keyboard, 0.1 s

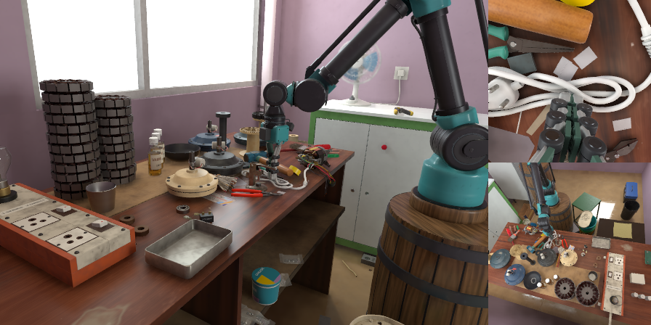R 102 358 1042, 1 100 0, 57 0 -82, 0. Camera 1152, 1 30 95, 100 -4 0

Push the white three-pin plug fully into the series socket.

> r6
